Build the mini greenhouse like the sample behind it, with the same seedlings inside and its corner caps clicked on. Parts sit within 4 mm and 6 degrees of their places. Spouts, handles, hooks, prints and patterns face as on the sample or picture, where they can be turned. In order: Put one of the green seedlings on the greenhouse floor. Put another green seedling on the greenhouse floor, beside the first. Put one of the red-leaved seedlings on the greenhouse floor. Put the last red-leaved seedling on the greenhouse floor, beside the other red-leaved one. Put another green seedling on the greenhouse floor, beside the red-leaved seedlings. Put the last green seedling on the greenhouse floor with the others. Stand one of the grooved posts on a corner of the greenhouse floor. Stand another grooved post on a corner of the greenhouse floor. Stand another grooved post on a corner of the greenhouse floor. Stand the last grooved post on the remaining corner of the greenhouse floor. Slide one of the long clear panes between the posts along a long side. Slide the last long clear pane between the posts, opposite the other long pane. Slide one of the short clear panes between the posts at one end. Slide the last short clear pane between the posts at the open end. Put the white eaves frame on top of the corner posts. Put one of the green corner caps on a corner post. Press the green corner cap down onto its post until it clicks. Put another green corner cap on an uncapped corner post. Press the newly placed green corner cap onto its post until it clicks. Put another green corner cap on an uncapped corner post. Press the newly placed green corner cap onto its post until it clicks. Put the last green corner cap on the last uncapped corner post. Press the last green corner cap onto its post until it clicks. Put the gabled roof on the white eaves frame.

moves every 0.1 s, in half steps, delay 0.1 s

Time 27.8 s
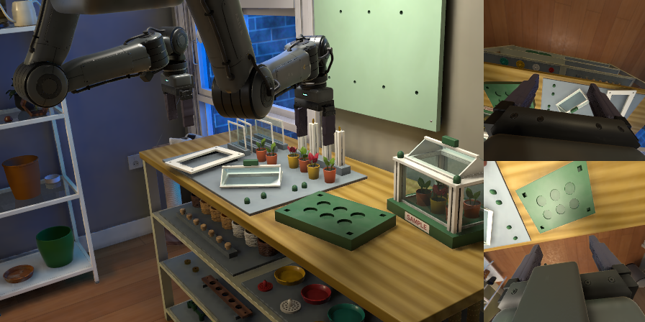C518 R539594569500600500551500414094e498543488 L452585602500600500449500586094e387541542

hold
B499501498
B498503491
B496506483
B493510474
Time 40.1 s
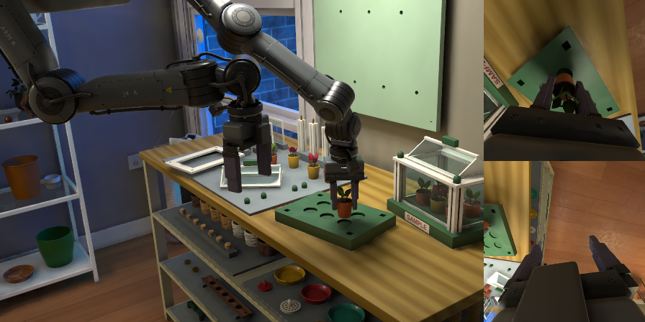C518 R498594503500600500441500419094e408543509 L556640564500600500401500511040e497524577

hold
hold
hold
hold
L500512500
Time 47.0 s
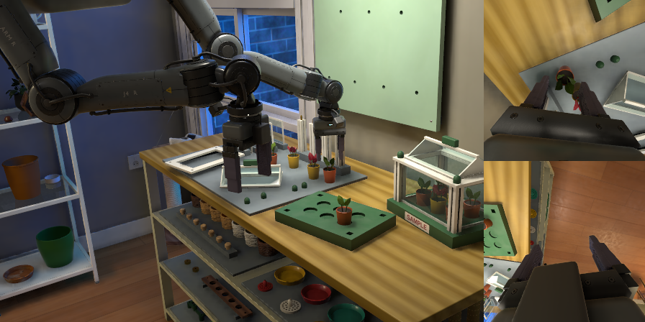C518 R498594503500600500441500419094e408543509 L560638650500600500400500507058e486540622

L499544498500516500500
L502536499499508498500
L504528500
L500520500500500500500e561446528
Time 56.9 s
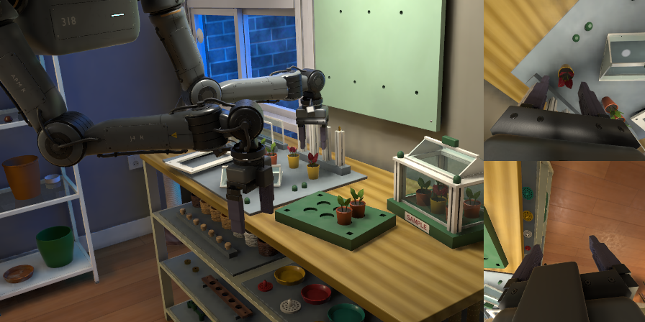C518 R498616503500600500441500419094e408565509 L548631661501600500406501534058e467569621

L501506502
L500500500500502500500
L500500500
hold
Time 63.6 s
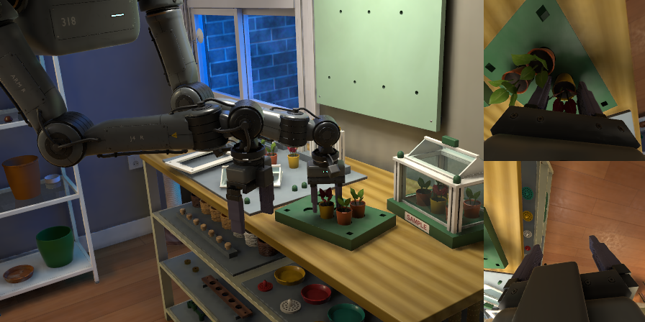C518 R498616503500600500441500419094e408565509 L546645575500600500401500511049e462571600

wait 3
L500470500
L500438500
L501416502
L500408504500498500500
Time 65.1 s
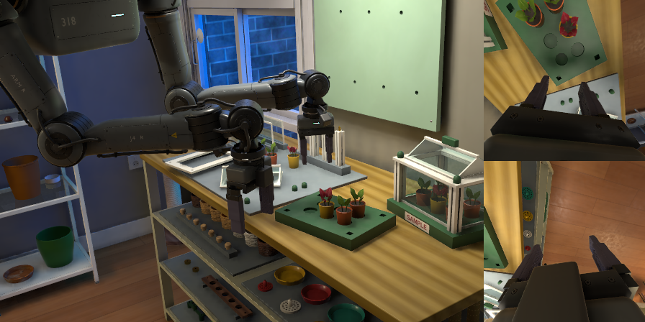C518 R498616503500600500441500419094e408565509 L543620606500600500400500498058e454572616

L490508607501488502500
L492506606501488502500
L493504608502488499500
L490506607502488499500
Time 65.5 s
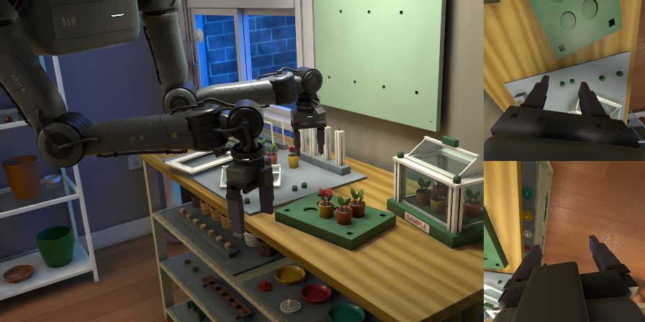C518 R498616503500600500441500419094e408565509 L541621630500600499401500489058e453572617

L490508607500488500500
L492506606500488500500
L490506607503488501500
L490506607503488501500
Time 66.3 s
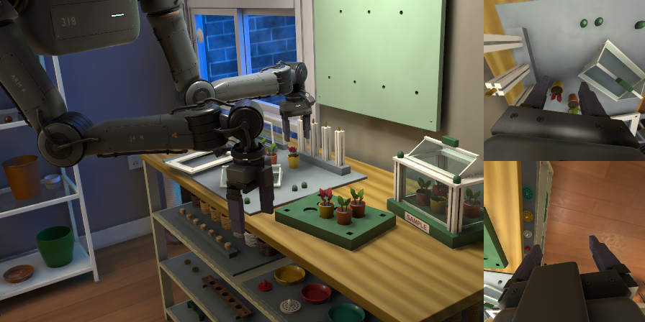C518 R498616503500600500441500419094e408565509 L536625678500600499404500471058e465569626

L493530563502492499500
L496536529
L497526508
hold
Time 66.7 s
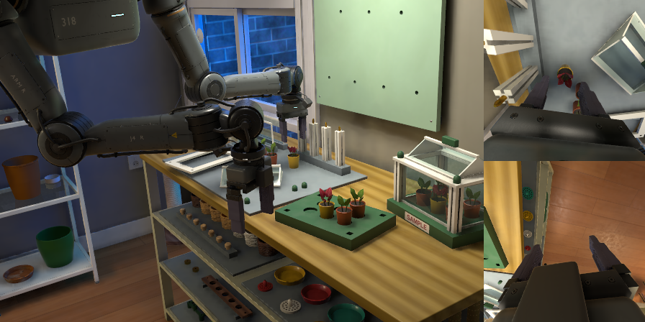C518 R498616503500600500441500419094e408565509 L535631690500600500406500466058e470567629

hold
hold
hold
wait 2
L500522500500494500500
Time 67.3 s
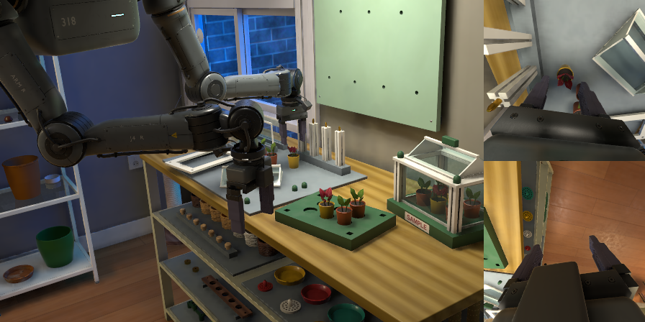C518 R498616503500600500441500419094e408565509 L535631690501600500406501466058e469567629

L500544500500488500500
L499558498500486500500
L498562501500488500500
L498552501500492500500
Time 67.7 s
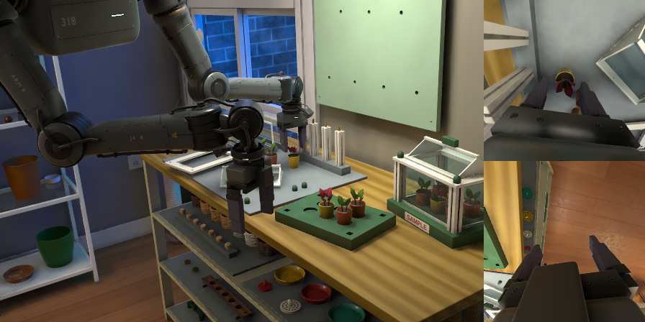C518 R498616503500600500441500419094e408565509 L535642690500600500409500458058e473566628

L500536500
L500518500
L500504500
hold
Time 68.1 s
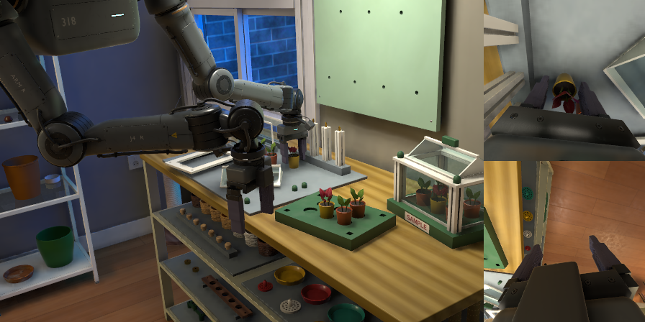C518 R498616503500600500441500419094e408565509 L534648690500600500410500456058e475565629

L500500500500500500478
hold
hold
hold
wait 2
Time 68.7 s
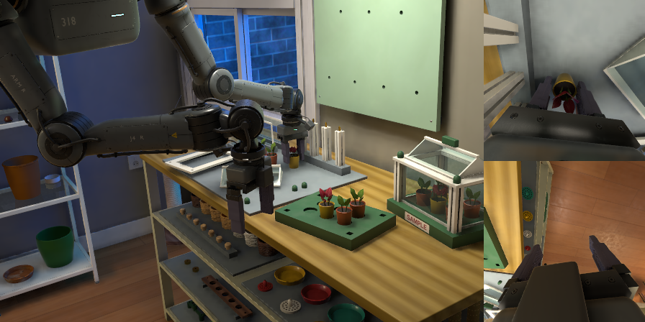C518 R498616503500600500441500419094e408565509 L534648690500600500410500456040e475565629

hold
hold
L501474497500502500500
L504448489
L507444463500506500500
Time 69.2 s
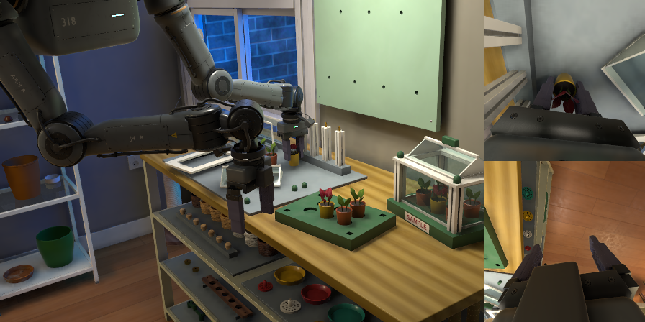C518 R498616503500600500441500419094e408565509 L535643689501600500410501457040e473567628

L511450437501510502500
L516464414499512503500
L520476404498514501500
L521484401500514500500
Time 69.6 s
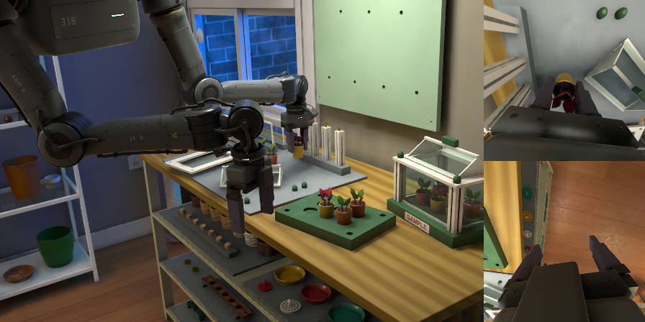C518 R498616503500600500441500419094e408565509 L538634672500600500406500465040e466570621

L520486399500514500500
L521486401498516501500
L521486401497516499500
L521486401499514498500
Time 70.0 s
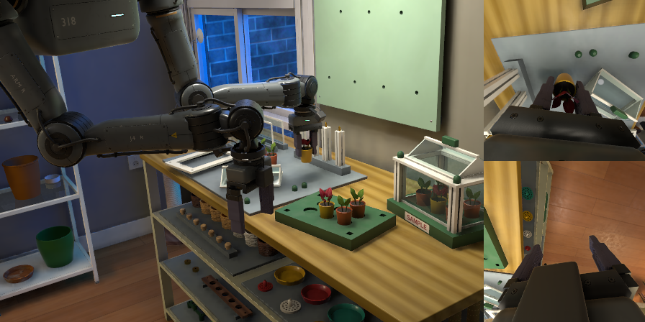C518 R498616503500600500441500419094e408565509 L543631649500600500403500477040e461571617

L520488399500514500500
L521486401498516501500
L522486403498516501500
L522486403500514500500
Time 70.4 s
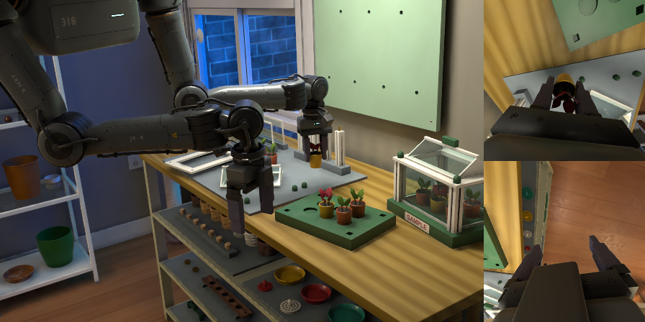C518 R498616503500600500441500419094e408565509 L548628627500600500401500488040e460571615

L521486401500514500500
L521484401500516500500
L521484401498516501500
L521486401497514499500
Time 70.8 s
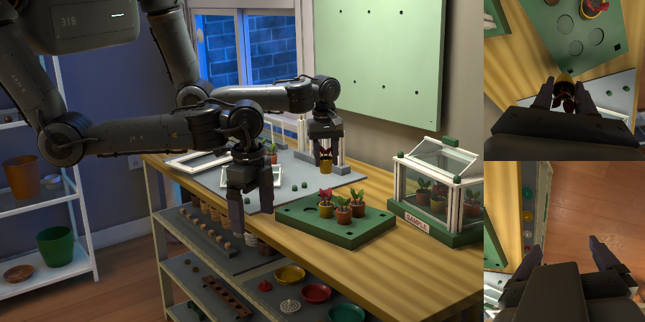C518 R498616503500600500441500419094e408565509 L552624605500600501400500500040e465571612

L520490404499514498500
L516502414500512500500
L516518432500510500500
L509544460
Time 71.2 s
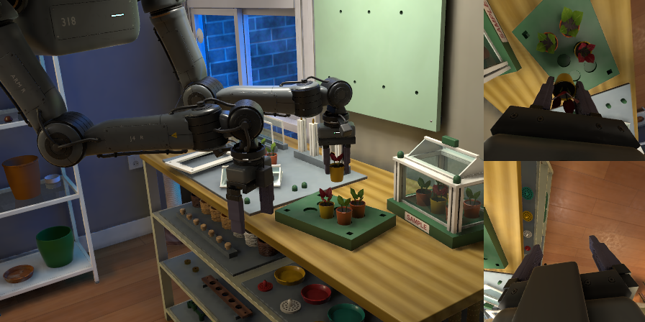C518 R498616503500600500441500419094e408565509 L556625586500600501400500509040e471569606

L502564486498502501500e495500471
L497564499e492500479
L499552503499500498500
L500528500
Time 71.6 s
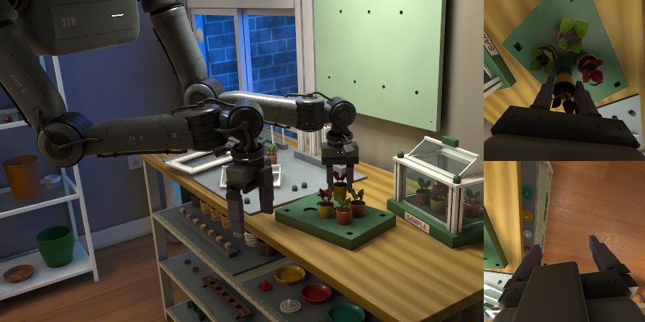C518 R498616503500600500441500419094e408565509 L557638584500600500401500510040e470568601

L500508500
hold
hold
hold
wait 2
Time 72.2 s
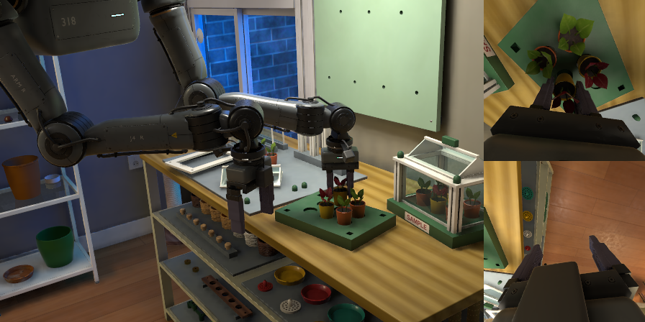C518 R498616503500600500441500419094e408565509 L557639584500600500401500510040e470568600

L500514500
L500526500
L497526499
L499520498
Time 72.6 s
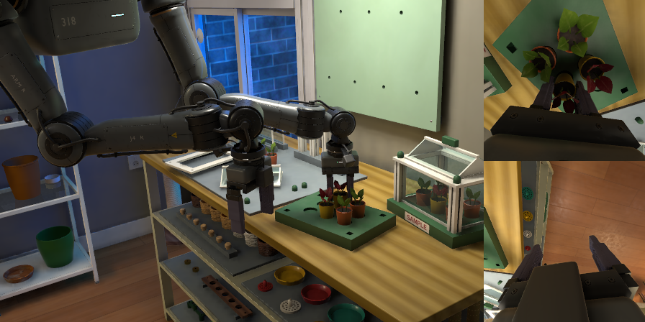C518 R498616503500600500441500419094e408565509 L556644584500600500401500510040e471568599

L500510500
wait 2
L500500500
L500500500500500500510
L500500500500500500509
hold
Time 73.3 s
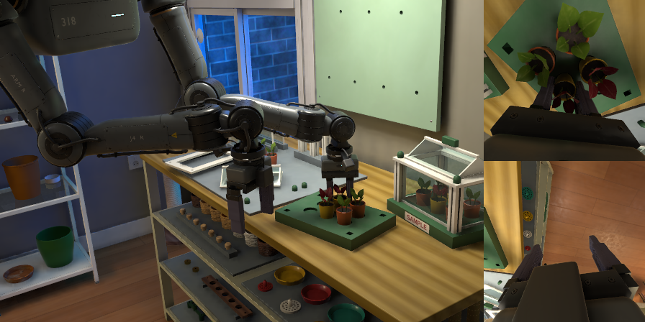C518 R498616503500600500441500419094e408565509 L556645584500600500401500510040e471568599

hold
hold
hold
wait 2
L502468499
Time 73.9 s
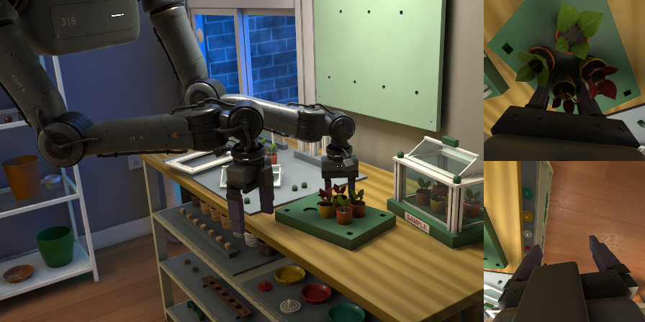C518 R498616503500600500441500419094e408565509 L556645584500600500401500510049e471568599

L502436499
L501414502
L496406506
L491420527
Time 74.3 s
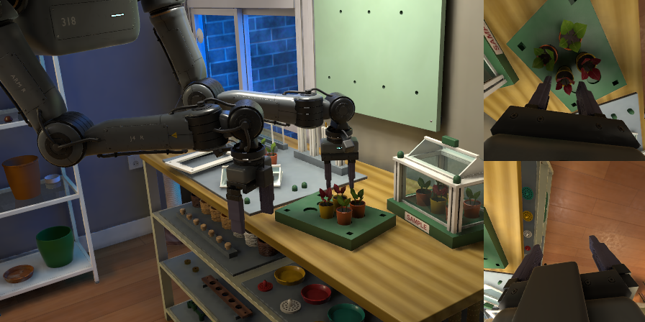C518 R498616503500600500441500419094e408565509 L556627584500600500401500510049e470569604

L482444553501498502509
L472470578501496502500
L465490597500496500500
L462502605500496500500
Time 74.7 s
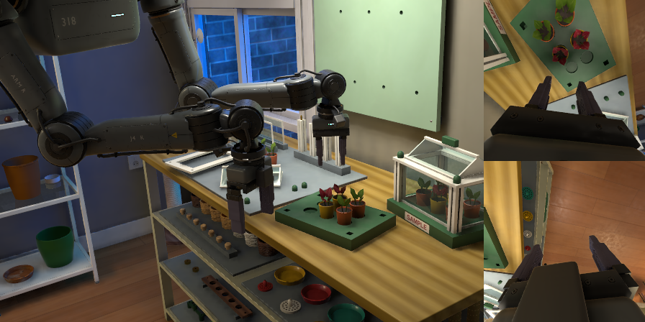C518 R498616503500600500441500419094e408565509 L551619601500600500400500508049e463571613

L462506605500496500500
L464508604500496500500
L464508604501496502500
L464506604501494502500
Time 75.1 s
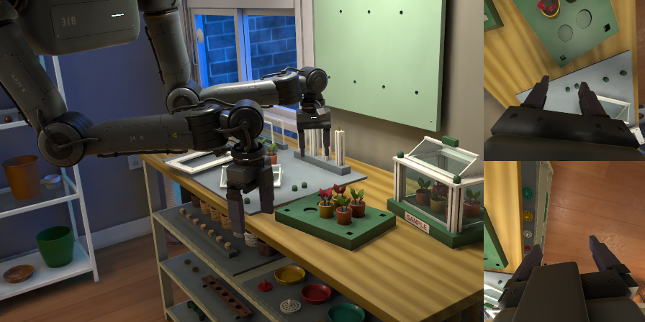C518 R498616503500600500441500419094e408565509 L542621624500600500400500505058e454572617

L463506603
L463508603502496499500
L462506605502494499500
L464506604
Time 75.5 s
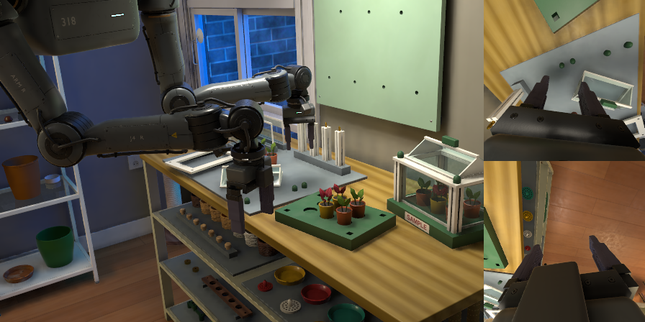C518 R498616503500600500441500419094e408565509 L534622647500600500400500501058e450572617

L464506604501496502500
L464506604501494502500
L464506604
L463506603502496499500
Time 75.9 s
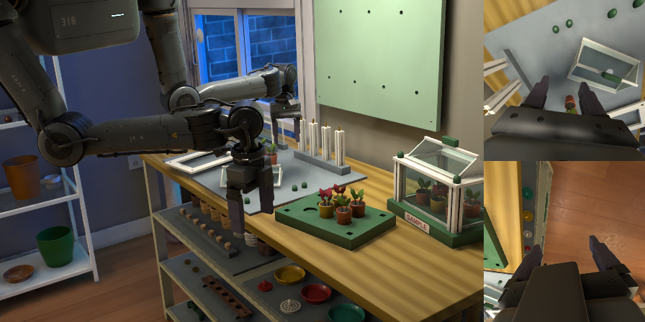C518 R498616503500600500441500419094e408565509 L525624671500600499400500498058e452572620

L465506602502494499500
L465512602
L468520594500496500500
L477532562
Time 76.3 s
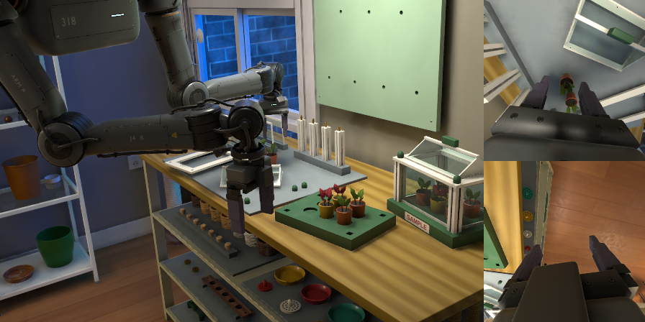C518 R498616503500600500441500419094e408565509 L518626693500600499400500494058e458571626

L490538529
L495526509
hold
hold
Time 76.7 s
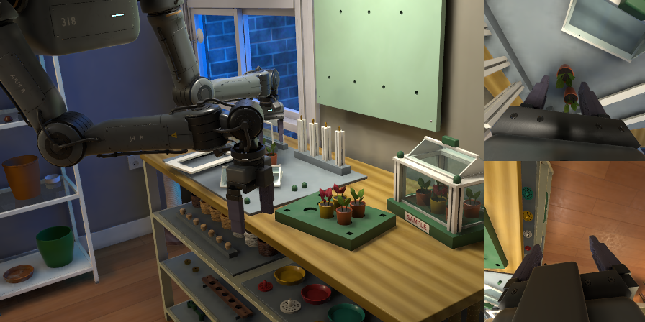C518 R498616503500600500441500419094e408565509 L516632697500600499400500494058e460570627

hold
hold
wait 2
L500520500500504500500
L499544498500508500500
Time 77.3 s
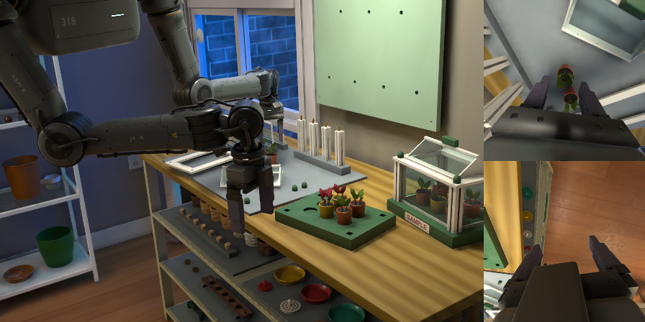C518 R498616503500600500441500419094e408565509 L516632697500600500400500494058e461570627

L498558496500508500500
L499562498500508500500
L500552500
L500536500
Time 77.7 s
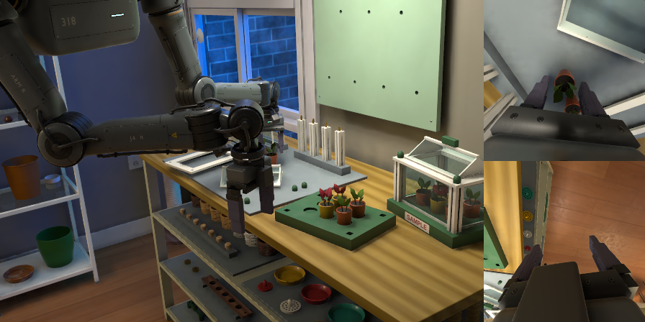C518 R498616503500600500441500419094e408565509 L516645696500600499400500500058e464569627

L500518500
hold
hold
L500500500502500499478
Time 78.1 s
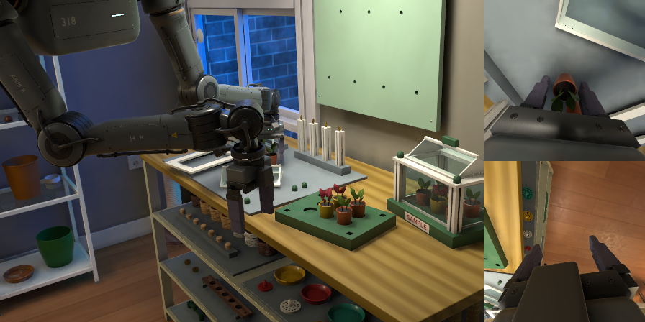C518 R498616503500600500441500419094e408565509 L516648697500600500400500500058e464569627

hold
hold
hold
hold
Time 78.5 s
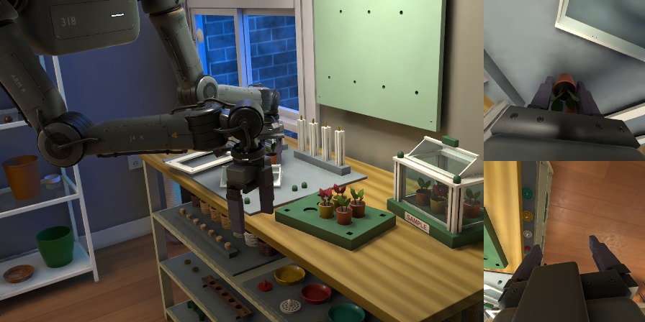C518 R498616503500600500441500419094e408565509 L516648697500600500400500500041e464569627

hold
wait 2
L501472497
L502442490
L506432466
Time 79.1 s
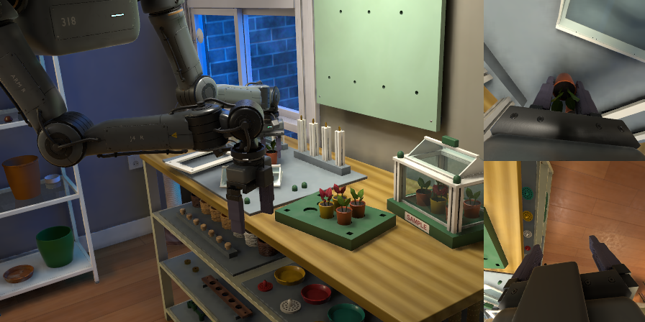C518 R498616503500600500441500419094e408565509 L516642696501600501400501500040e462570625

L510434439498502501500
L514450415
L519466402498502501500
L519480397498504501500
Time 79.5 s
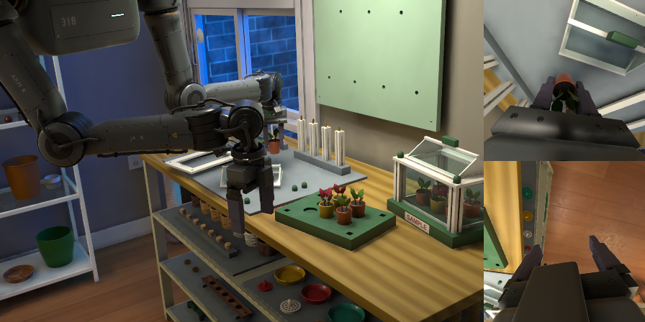C518 R498616503500600500441500419094e408565509 L519631678500600500400500502040e453572618

L519486397500504500500
L521490396
L520492395498502501500
L518490396498504501500
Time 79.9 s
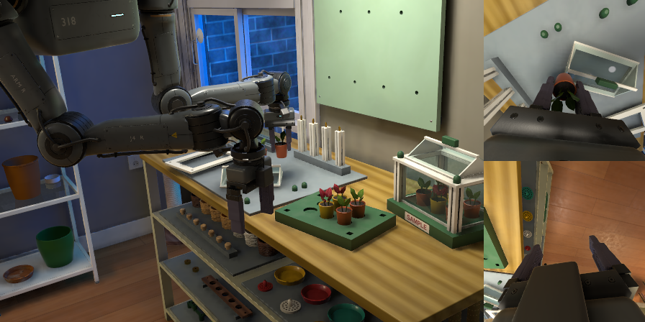C518 R498616503500600500441500419094e408565509 L524628655500600500400500504040e444573614

L519490397
L519492397500502500500
L521490396
L521488396497504499500
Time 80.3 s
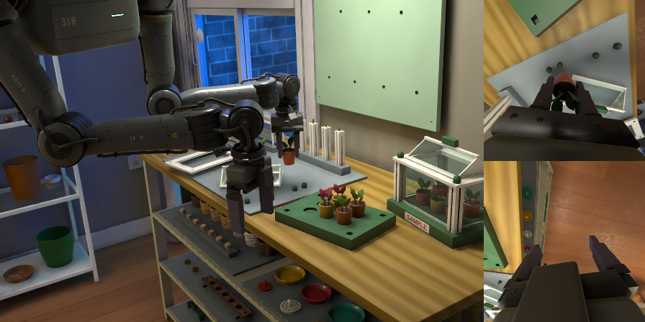C518 R498616503500600500441500419094e408565509 L528626632500600501400500506040e441573616

L519490397e506500499
L521490396500502500500e514500502
L521490396500502500500e524500504
L521490396498504501500
